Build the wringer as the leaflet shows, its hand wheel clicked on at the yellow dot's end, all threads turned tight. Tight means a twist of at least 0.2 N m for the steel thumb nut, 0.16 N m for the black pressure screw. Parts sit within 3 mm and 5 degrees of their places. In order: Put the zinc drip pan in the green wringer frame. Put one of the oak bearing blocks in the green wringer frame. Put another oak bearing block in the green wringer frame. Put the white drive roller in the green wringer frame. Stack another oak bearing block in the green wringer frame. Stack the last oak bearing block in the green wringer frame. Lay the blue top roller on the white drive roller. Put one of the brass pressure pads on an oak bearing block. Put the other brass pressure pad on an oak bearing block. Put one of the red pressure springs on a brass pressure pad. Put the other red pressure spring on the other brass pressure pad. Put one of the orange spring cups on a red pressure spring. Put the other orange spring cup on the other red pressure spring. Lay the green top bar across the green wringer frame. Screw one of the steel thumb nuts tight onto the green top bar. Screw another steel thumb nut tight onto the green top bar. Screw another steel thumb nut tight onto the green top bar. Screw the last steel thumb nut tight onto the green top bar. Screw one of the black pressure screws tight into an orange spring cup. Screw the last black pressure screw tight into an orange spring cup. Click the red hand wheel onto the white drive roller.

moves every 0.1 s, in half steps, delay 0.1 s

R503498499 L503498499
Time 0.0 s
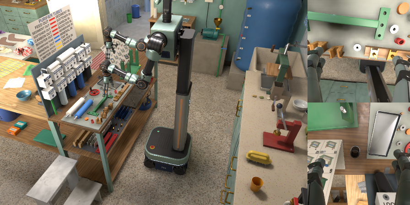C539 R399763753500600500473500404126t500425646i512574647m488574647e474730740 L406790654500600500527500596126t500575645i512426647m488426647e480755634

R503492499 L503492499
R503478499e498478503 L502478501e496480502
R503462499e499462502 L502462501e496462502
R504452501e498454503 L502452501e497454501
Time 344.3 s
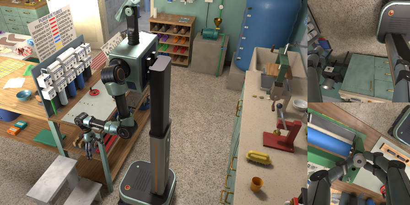C539 R439768749500600500513500401016t500482645i512516646m488516646e497704695 L405806508528592472538516591126t500575645i512426647m488426647e462744495

R502500497500614500500
R502498497500614500500
R502494497500614500500
R502492497500612500500
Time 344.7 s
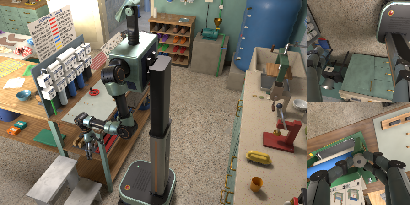C539 R439768749500600500436500423016t500482645i512516646m488515646e497704695 L405806508528592472538516591126t500575645i512426647m488426647e462744495

R502490497500612500500
R501490496500612500500
R502490494502612501500
R502490494502612501500
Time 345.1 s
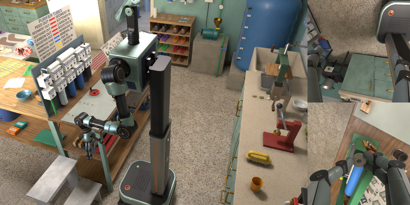C539 R439768749500600499400500496016t500482645i512516646m488515646e498703695 L405805508528592472538516591126t500575645i512426647m488426647e462744495

R501490496500614500500
R499490494500612500500
R499490494500614500500
R499490494500610500500
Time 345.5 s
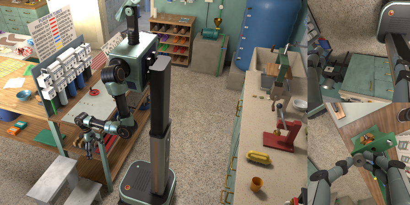C539 R439768749500600500430500572016t500482645i512516646m488515646e499703695 L405805508528592472538516591126t500575645i512426647m488426647e462744495

R499490494500610500500
R498492496502614501500t500509497i500493498m500494498
R498492496502612501500
R498492496500612500500i500494498
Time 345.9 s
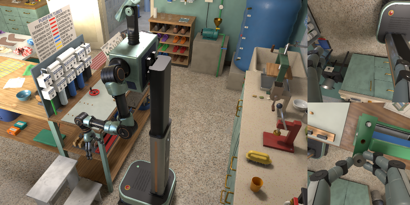C539 R439768749500600500505500600016t500482645i512515646m488516646e498703695 L405805508528592472538516591126t500575645i512426647m488426647e462744495

R498492496500612500500t500508497
R497492498500614500500t500506498i500494498m500495498
R498492499502612501500t500505498i500495498
R499494497502612501500t500504498m500495498
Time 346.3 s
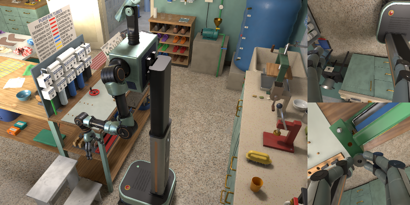C539 R439768749500600500577500563017t500483645i512516647m488517647e497703695 L405805508528592472538516591126t500575645i512426647m488426647e462744495

R499494497500612500500i500496499m500494498
R501494498500612500500
R499494497500604500500t500505498i500494498m500492497
R499494497500568500500t500506498i500493497m500491497
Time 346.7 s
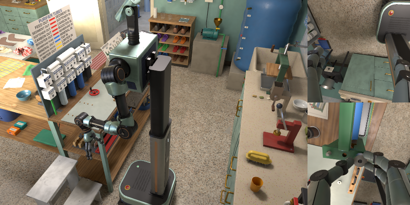C539 R439767749500600500599500486017t500483645i512517647m488518647e497703695 L405805508528592472538516591126t500575645i512426647m488426647e462744495

hold
hold
hold
R499490494500450500500t500503499i500496499m500495498
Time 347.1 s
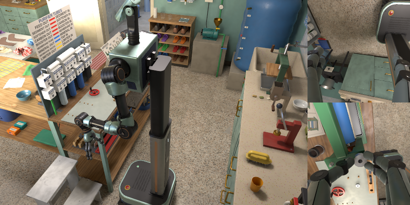C539 R439767749500600500590500457017t500483644i512517647m488518647e497704695 L405805508528592472538516591126t500575645i512426647m488426647e462744495

R499486494500402500500t500499500i500499500m500499500
R500482493500382500500t500498500i500501500m500502500
R502484494500382500500t500497500i500502500m500502500
R503494495500382500500t500499500i500503500m500503500
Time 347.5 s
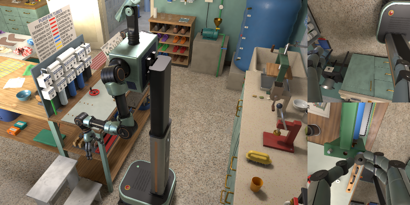C539 R438765749500600500599500512018t500483644i512517647m488518647e497703695 L405806508528592472538516591126t500575645i512426647m488426647e462744495

R505498496500384500500t500499501m500502500
R505498496500386500500t500499501m500500499
R505496496500386500500t500498501
R503496495500386500500
